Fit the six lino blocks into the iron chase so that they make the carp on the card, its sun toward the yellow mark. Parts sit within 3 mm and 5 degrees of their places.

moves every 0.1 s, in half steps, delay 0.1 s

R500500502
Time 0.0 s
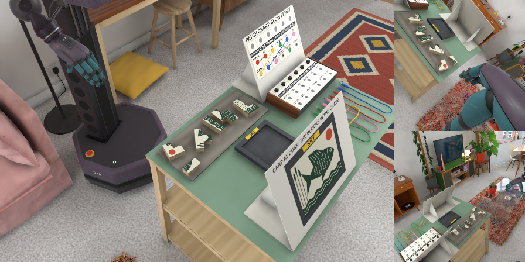C550 R417663447500600500593500464096t515488623i521606624m504606625r487607622l472604602e388537499

hold
Ri501500500r500489501l500498501
Ri502500500m501500500r500458494l502476507
Rm502500500r502436467l506446496
Rm502500500r503448447l507438468
Ri501500500r502476456l504462454
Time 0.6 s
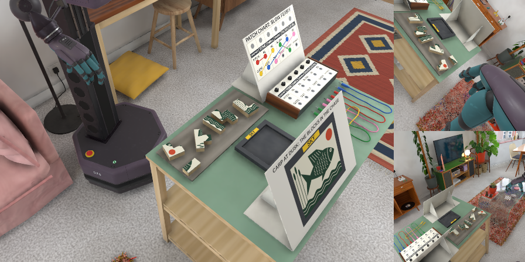C550 R417663447500600500593500464096t515488623i523605624m505606625r488551604l476564606e388537499

Rl502488463
Rl500500484
Rr500501495l501500494
Rr500501496l501500498 B504499496
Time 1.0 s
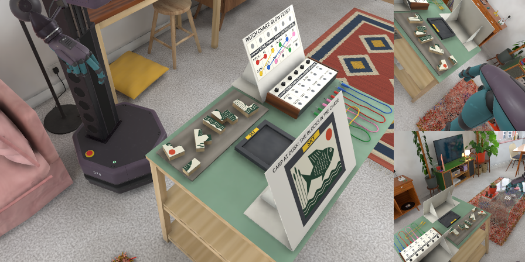C550 R417663447500600500593500464096t515488623i524605624m506606625r490540570l479539562e388537499

B515497484
B529495469
R507500497 B542492455
B551489444
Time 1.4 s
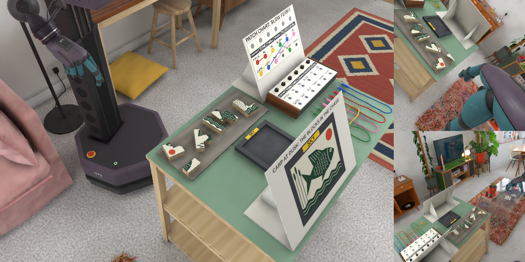C550 R416663443500600500592500460096t515488623i524605624m506606625r490540567l479539560e390537496

B557487437
B559487435
B557488438
B551489444
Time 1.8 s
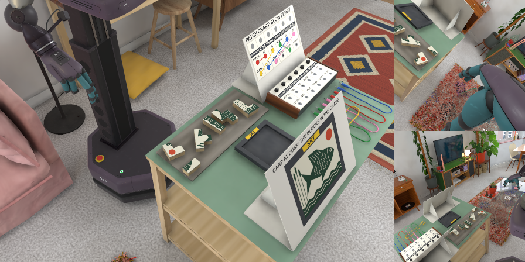C550 R417663426500600500583500444096t515488623i524605624m506606625r490540567l479539560e400537484

B541491454
B529494468
B515497483
hold
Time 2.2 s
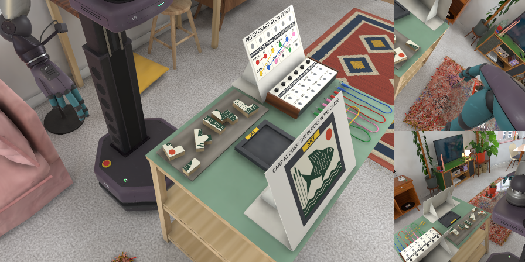C550 R414663412500600500574500433096t515488623i524605624m506606625r490540567l479539560e405537472

hold
hold
hold
hold
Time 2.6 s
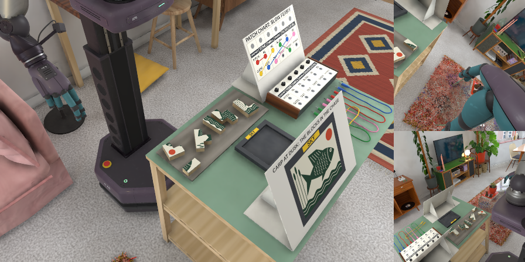C550 R413663413500600500574500433096t515488623i524605624m506606625r490540567l479539560e405537472

R502500500
hold
hold
R510498500497500497500t500501500i500499500m500499500
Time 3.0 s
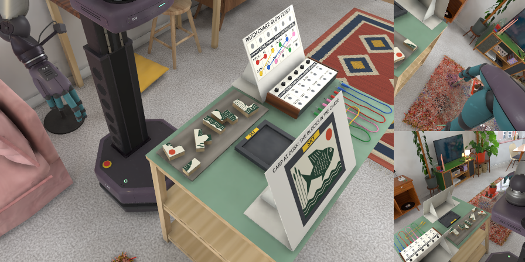C550 R413663412500600500574500433096t515488623i524605624m506606625r490540567l479539560e405537472

R527494500494502492500
R564490496488504489500
R601484490487508487500
R637478486487510487500e502492511
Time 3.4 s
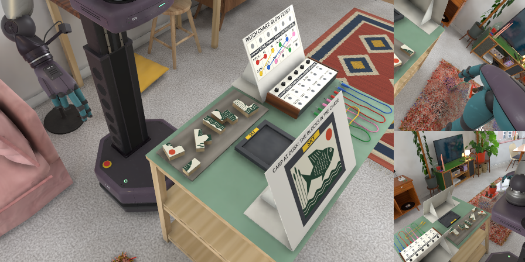C550 R422662411505600495572492431096t515489623i524604624m506605625r490540567l479539560e405536474

R656476483488510489500e503496505
R662474482490510489500
R662476484494510492500
R664476485497510495500
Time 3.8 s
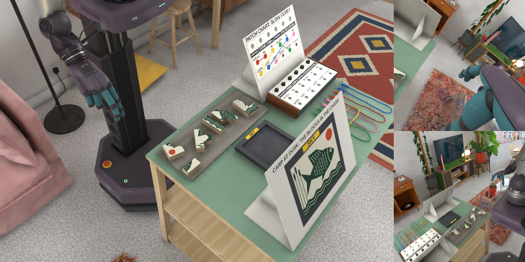C550 R446658407510599489568485428096t515489623i524604624m506605625r490540567l479539560e405536474

R668476485500510500500
R670474482503512503500
R671472480505512505500
R671472478508512508500
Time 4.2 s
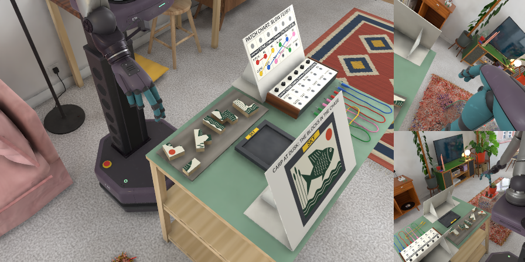C550 R474654404509599489564485424096t515489623i524604624m506605625r490540567l479539560e419533468

R669472478512512509500
R671470478516512512500
R673470479518512512500
R675470481521512515500
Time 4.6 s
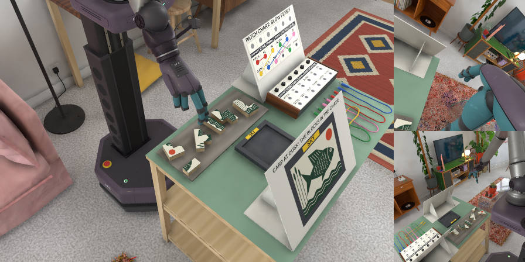C550 R505650399502600498558497419096t515489623i524604624m506605625r490540567l479539560e451532467

R673470480521510515500e612538485
R671472480521510515500e603554472
R669472478521510515500
R667474477522512513500
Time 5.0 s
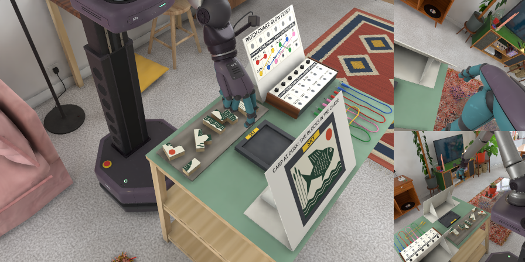C550 R531646396494599510553511416096t515489623i524604624m506605625r490540567l479539560e465537465

R664474476520512513500
R649476479518510510500
R632478481515508508500
R608480486511508505500
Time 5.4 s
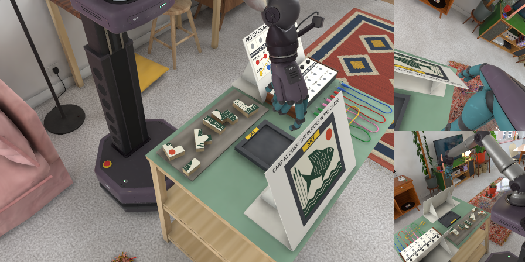C550 R561642392487596523546527415096t515489623i524604624m506605625r490540567l479539560e487557457

R576484491507506504500
R546490494505504503500
hold
hold
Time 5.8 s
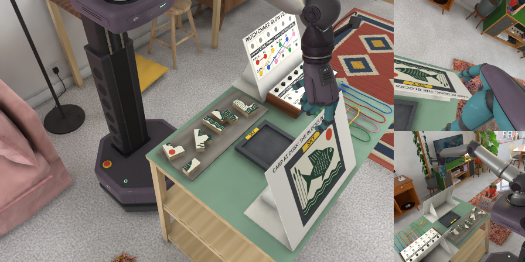C550 R571640390485595528543531415096t515489623i524604624m506605625r490540567l479539560e496571455

hold
hold
R498498501
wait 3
R493496503
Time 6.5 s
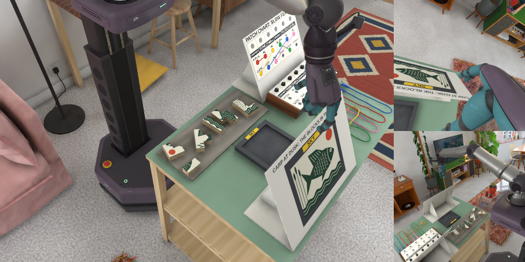C550 R572640391486595528543531415096t515489623i524604624m506605625r490540567l479539560e496572455

hold
hold
hold
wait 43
R495498503500496500500
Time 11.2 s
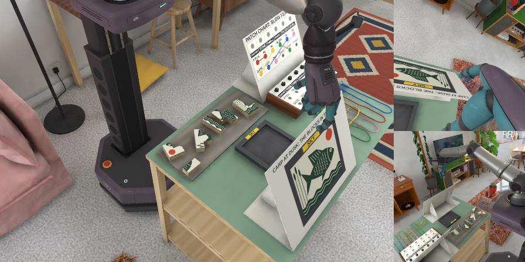C550 R571639391486595528543531415096t515489623i524604624m506605625r490540567l479539560e496571455

R494498507499490498500
R486496517499478498500
R479494528497462497500
R468492542497444497500
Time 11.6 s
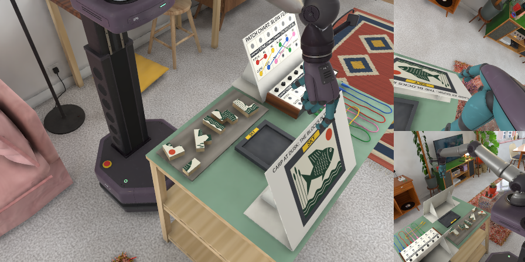C550 R570639393483595525552530420096t515489623i524604624m506605625r490540567l479539560e493566455

R462492551495430495500
R458490558495422495500
R457490560496420493500
R455490559497418493500e420464475
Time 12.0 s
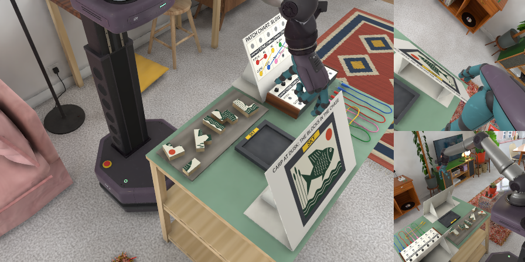C550 R563638401477596514582526448096t515489623i524604624m506605625r490540567l479539560e481555455

R455492559497418493500e419476469
R453492559500416492500e421486467
R455490559500416492500e427496469
R453490559502416492500
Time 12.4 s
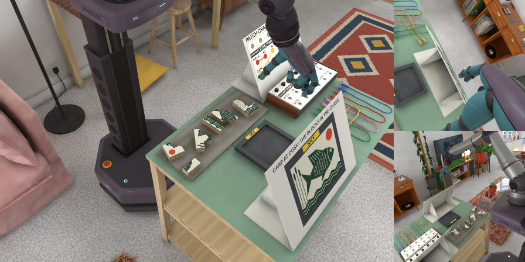C550 R556637411478598501597522493096t515489623i524604624m506605625r490540567l479539560e468551450

R453492559502418492500
R453492559504418493500
R453492559504418493500
R452492557506416493500
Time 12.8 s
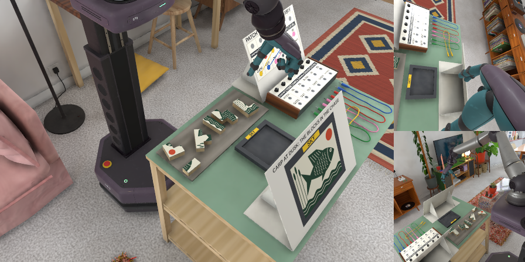C550 R549636420484598492590518539096t515489623i524604624m506605625r490540567l479539560e458552446

R452492557505416495500
R452492557507416496500
R452494557507418496500
R452494557507418497500
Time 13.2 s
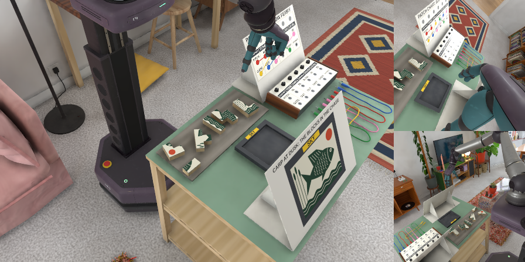C550 R542635430492599489562514578096t515489623i524604624m506605625r490540567l479539560e453555443

R452492557507418497500
R454492557508416500500
R454492555508416500500
R454494555508418502500e513520489
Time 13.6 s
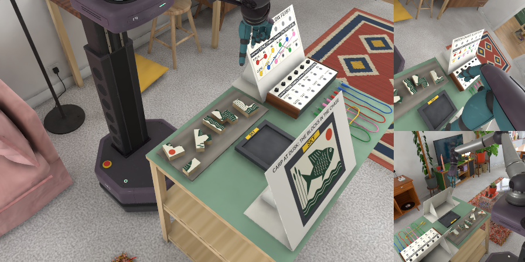C550 R535633439499600490518510598096t515489623i524604624m506605625r490540567l479539560e452557441

R454494555508418502500
R454492555507418504500
R454492555507418504500
R456492556507418506500
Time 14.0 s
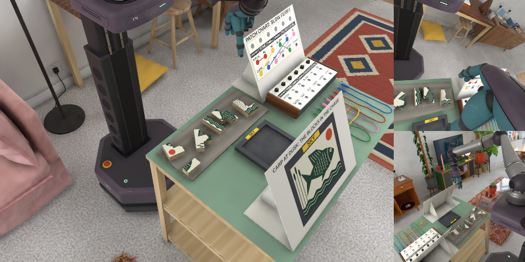C550 R528632448502600494476506597096t515489623i524604624m506605625r490540567l479539560e453559440

R457492554507420506500
R462492549507428506500
R468494542505440505500
R477496528503458505500
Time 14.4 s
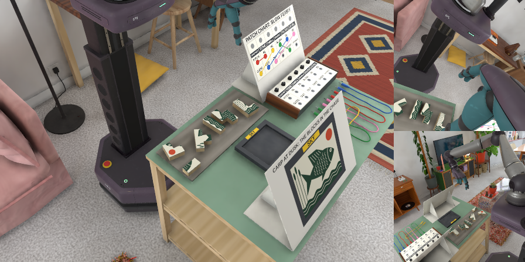C550 R522631456502600499436502577096t515489623i524604624m506605625r490540567l479539560e456558441

R486498517501474502500
hold
hold
hold
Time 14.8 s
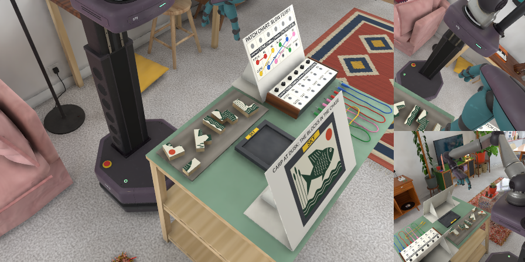C550 R520631459500600500425500566096t515489623i524604624m506605625r490540567l479539560e458558442

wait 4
R496502501
R496506501e499512498
R498514501e500522498
R498524501e500530498
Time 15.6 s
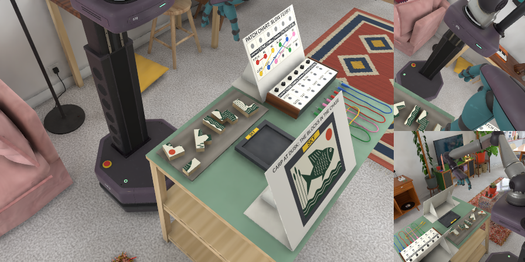C550 R519632459500600500425500566096t515489623i524604624m506605625r490540567l479539560e458558441

R498532501e502536500
R498540501e502544500
R498548501e502552500
R498556500e502558499
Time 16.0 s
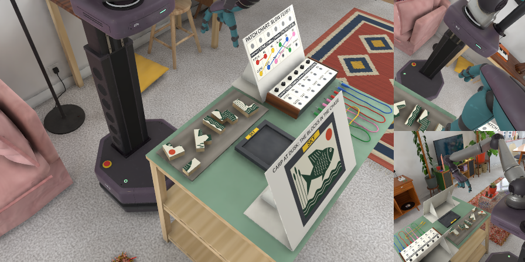C550 R520639459500600500425500566096t515489623i524604624m506605625r490540567l479539560e458566441

R498564500e503560497
R498564501e503560497
R498562501e502558499
R498556501e502556500
